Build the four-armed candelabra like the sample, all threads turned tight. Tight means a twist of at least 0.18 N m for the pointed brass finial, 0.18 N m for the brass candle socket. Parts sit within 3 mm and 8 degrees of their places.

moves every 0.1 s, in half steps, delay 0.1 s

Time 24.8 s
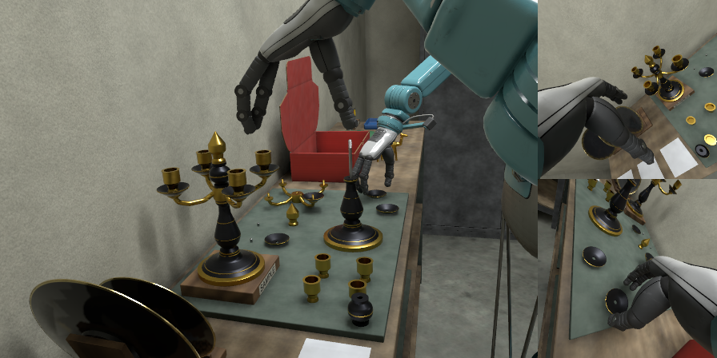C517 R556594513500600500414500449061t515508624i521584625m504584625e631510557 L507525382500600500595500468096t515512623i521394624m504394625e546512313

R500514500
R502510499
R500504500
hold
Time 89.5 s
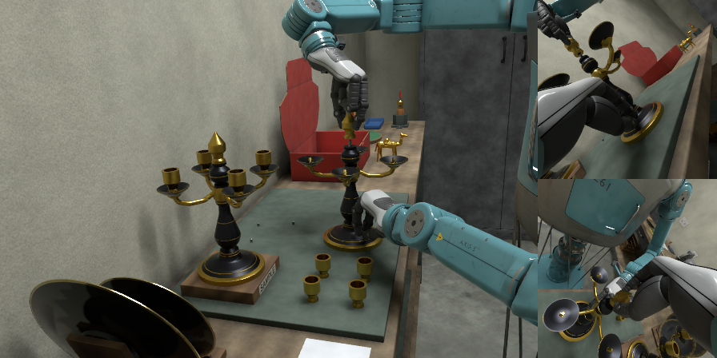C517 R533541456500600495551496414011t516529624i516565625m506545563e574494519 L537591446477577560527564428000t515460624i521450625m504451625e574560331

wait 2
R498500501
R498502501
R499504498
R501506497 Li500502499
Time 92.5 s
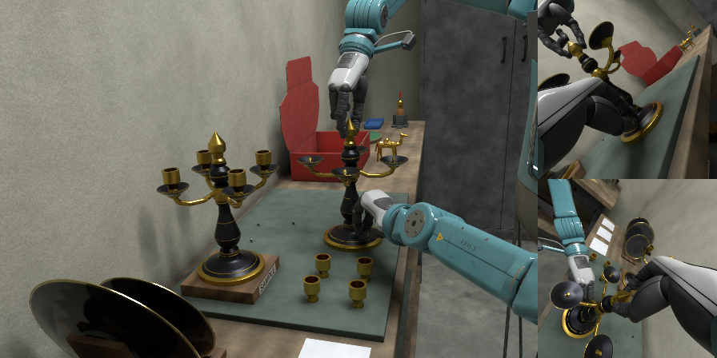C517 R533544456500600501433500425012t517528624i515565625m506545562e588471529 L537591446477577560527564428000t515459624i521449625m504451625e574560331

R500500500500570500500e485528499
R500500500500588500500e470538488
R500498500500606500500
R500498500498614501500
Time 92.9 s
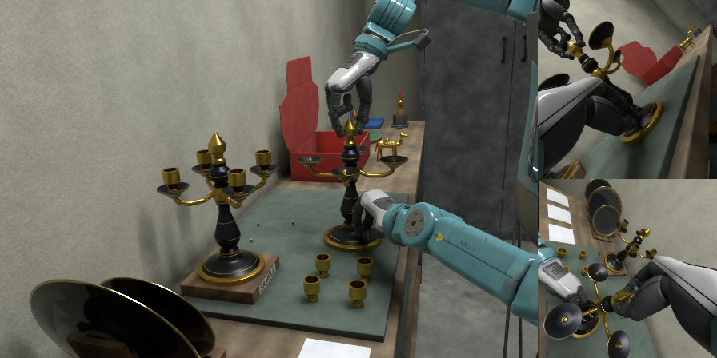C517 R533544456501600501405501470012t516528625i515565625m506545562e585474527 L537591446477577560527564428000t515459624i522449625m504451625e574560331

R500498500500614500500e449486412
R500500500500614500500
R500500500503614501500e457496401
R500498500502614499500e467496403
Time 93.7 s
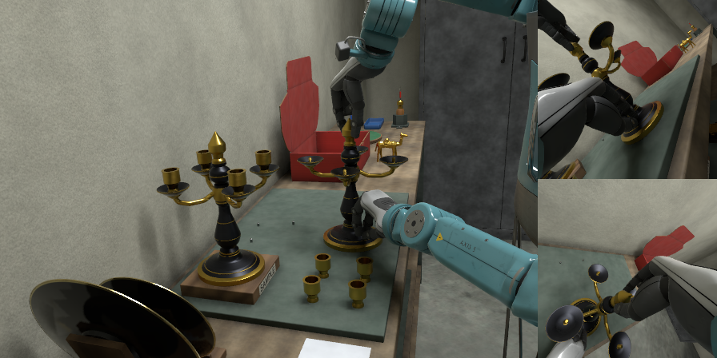C517 R533544456501600500466500594012t515528625i515565625m506545562e569474495 L537591446477577560528564428000t515459624i522449625m504451625e574560331

hold
R500502500t501509498i501490498
R499502503500492500500t500503499i500497499
R499502503500456500500t500499500i500501500
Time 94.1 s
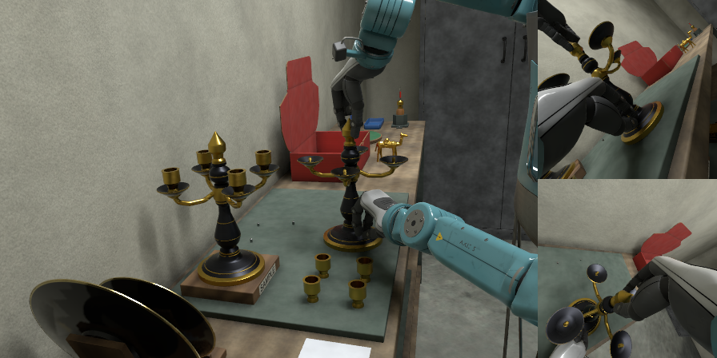C517 R533544456500600500466500594012t515528625i515566626m506545562e569474496 L537591446477577560527564428000t515459624i522449625m504451625e574560331

R498502501500420500500t500499500i500501500e521478550
R500502500500402500500t500498500i500502500
R501500502500398500500t499498500i500502500
R501500502500398500500t499497500i500503500e539498586
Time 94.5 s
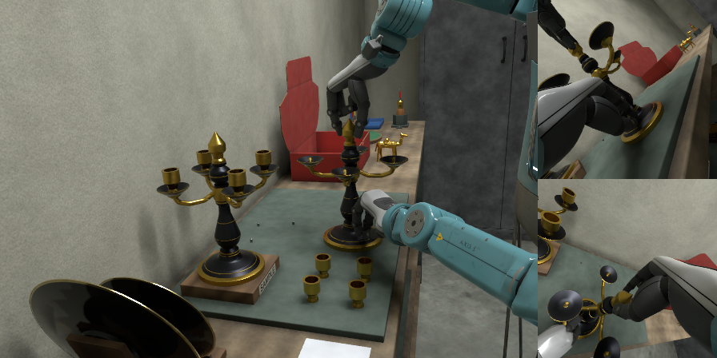C517 R533544456501600500420500560016t515525625i515568626m506545562e574471509 L537591446477577560527564428000t515459624i522449625m504451625e574560331

R500500500498398501500t500498500i500502500m500500501
R500500500498398501500m500499504
R501500502500400500500m500499506e546518574
R501500502500406500500t500501500m500500506e540508553
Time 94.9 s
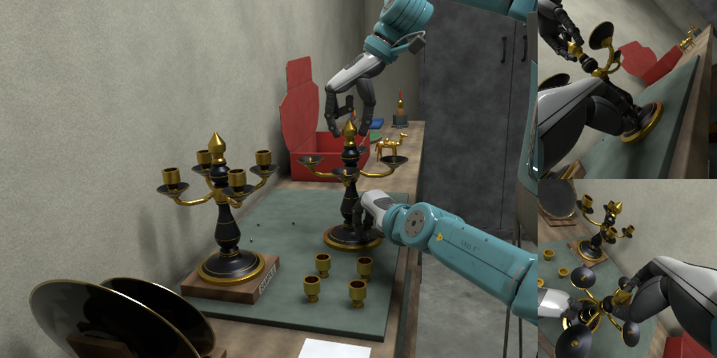C517 R533544456500600501401500489019t515523625i515570626m506544565e583474526 L537591446477577560527564428000t515459624i522449625m504451625e574560331

R500500500500414500500m500501504e530498533
R498500501498420501500m500501504
R497498499498426501500m500500502
R497498499498430501500m500500502e496554519
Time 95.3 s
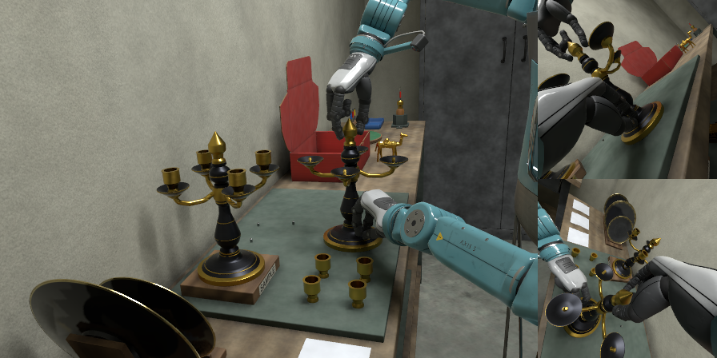C517 R533545456500600500425500434018t515524625i515570626m506544571e588475531 L537591445477577560527564428000t515459624i522449625m504451625e574560331

R498500501500428500500m500500502
R501502502500422500500
R500500500500414500500m500500502
R502500499500406500500
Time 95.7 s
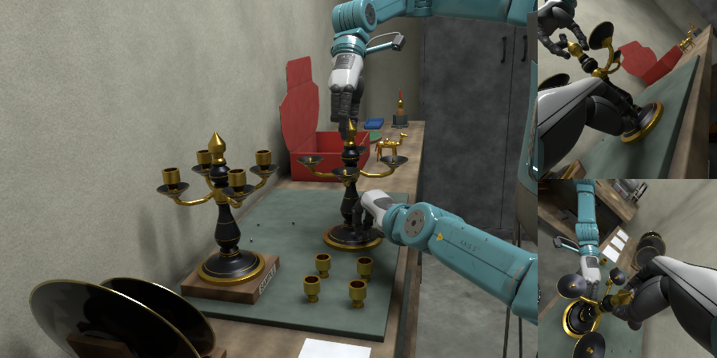C517 R533544456500600500470500405018t515524625i515570626m507544573e584490532 L537591446477577560527564428000t515459624i522449625m504451625e574560331

R502502499501400502500e451536446
R500502500501396502500
R499500498500396500500
R499500498502398499500e450506408
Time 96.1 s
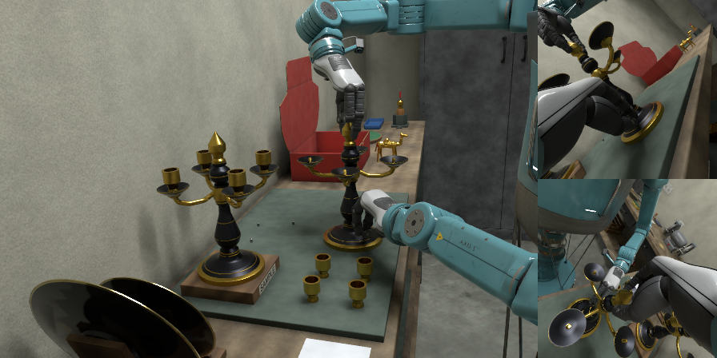C517 R533544456500600500533500406018t515524625i515570626m507544574e576495523 L537591446477577560527564428000t515459624i522449625m504451625e574560331

R500500500503408501500
R500500500503442501500
hold
hold
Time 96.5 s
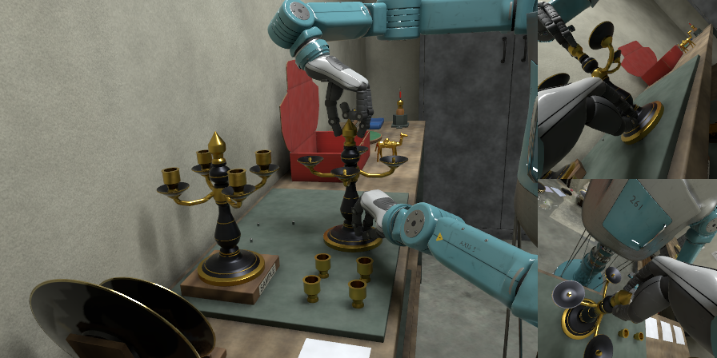C517 R533544456500600499582499443018t515524625i515570626m507544574e568497506 L537591445477577560527564428000t515459624i522449625m504451625e574560331

hold
Rt500505500i500495500
R499500503t500506500i500494500
Rt500506500i500494500
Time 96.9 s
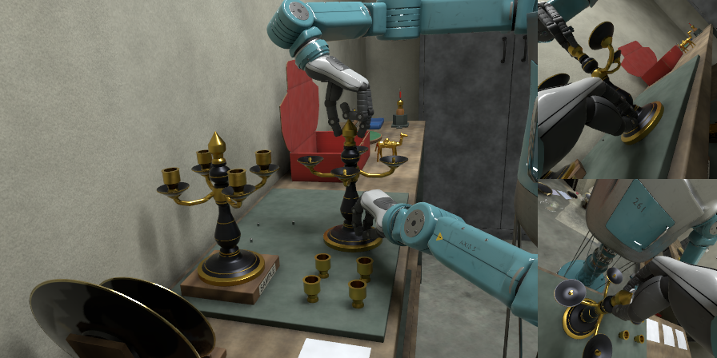C517 R533544456500600500582500443015t515526625i515568626m507544574e568497506 L537591446477577560527564428000t515459624i522449625m504451625e574560331

R501500502500510500500t500503499i501496499
R501500502501548502500t501507498i502491498m500500499e521496550
R501502502501588502500t501512496i502486496m500500497
R499500503500610500500t502514496i502485496e552490596
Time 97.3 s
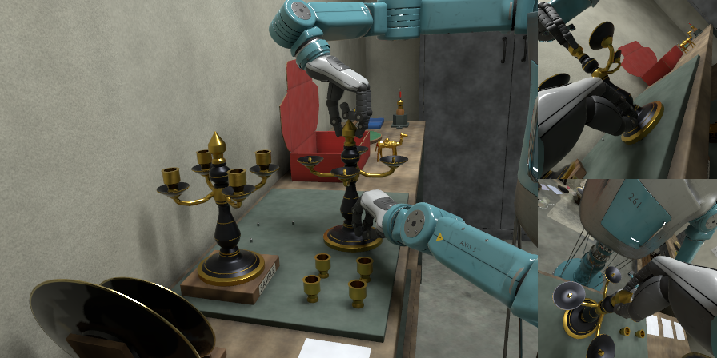C517 R533544456500600500573500432012t515528625i515567626m507544574e569496510 L537591445477577560527564428000t515459624i522449625m504451625e574560331

R499500503498614501500m500500497
R498500501498614501500t503512497m500500497e561470580
R499500503498610501500t502512497m500500497e555450558
R499500503498596501500m500500497e543430533
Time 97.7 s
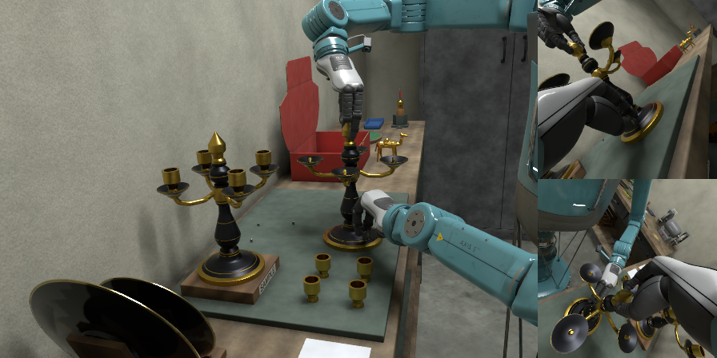C517 R533544456500600501491501400011t515529624i516567626m507544569e583490531 L537591446477577560527564428000t515459624i522449625m504451625e574560331

R498500501498580501500
R498500501498574501500m500500497
R501500502500570500500
R501500502500568500500i501486496m500500497e503462486
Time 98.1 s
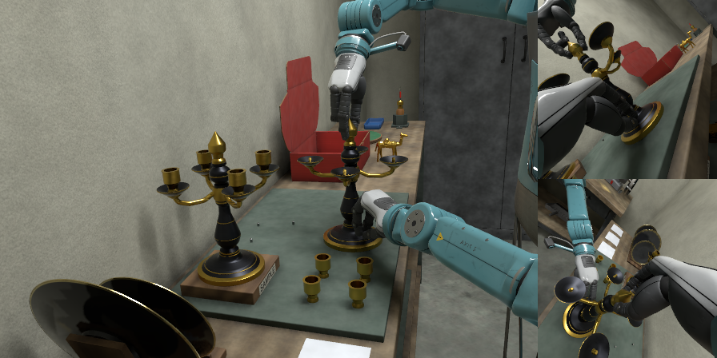C517 R533544456500600501437500422011t516529624i516566626m507544566e588475531 L537591446477577560527564428000t515459624i522449625m504451625e574560331

R501500502500570500500
R501500502498576501500
R498500501500590500500
R498500501500602500500
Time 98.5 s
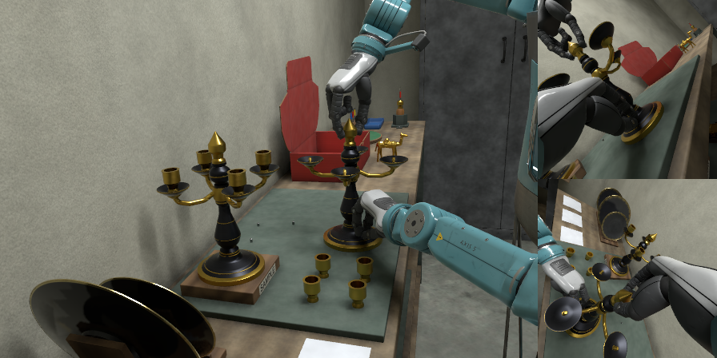C517 R533544456500600500406500465011t516529624i515566626m507544564e585472526 L537591446477577560527564428000t515459624i522449625m504451625e574560331

R498500501500608500500e453484422
R498500501500612500500
R498500501500614500500e454492402
R499500503501614502500
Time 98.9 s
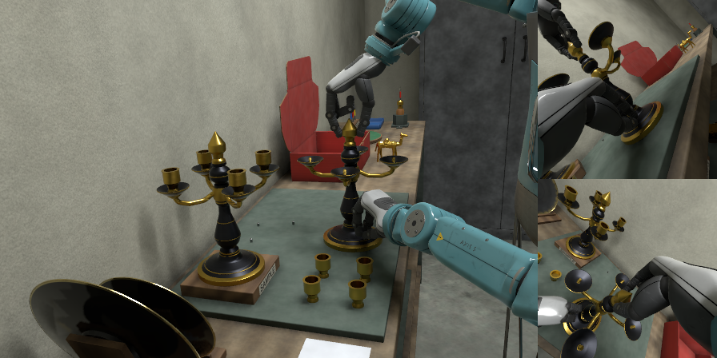C517 R533544456501600500409501542012t516528625i515565625m507544564e575470509 L537591446477577560527564428000t515459624i522449625m504451625e574560331

R499500503503614501500
R501500502502600499500e473518429
R501498502500560500500
hold
